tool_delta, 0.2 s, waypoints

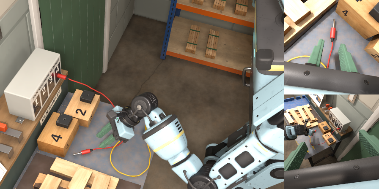R 191 567 1069, -71 50 -50, -69 -34 64, 110. L -24 1062 718, -62 77 -17, -27 0 96, 32. Base. Camera 1132, 8 75 66, 99 -11 0

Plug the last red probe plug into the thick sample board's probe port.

R499500500 L495501507500500500500 B500500500
